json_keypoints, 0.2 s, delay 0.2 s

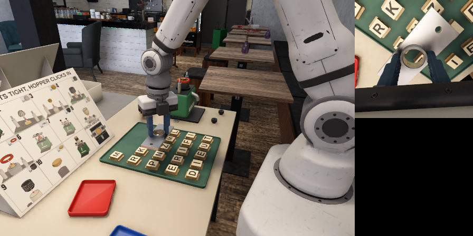R 489 23 126, 1 -1 -100, -52 -85 0, 41. Base. Camera 107 525 500, 47 -75 -46, -84 -54 2
{"arm": {"points": [488.0, 23.4, 245.9, 504.6, 48.8, 125.9, 472.6, -3.4, 126.0]}, "base": [0.0, 0.0, 0.000]}

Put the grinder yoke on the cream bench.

{"arm": {"points": [456.2, 112.0, 206.5, 469.9, 133.6, 86.5, 443.6, 90.3, 86.4]}, "base": [0.2, 0.0, 0.000]}
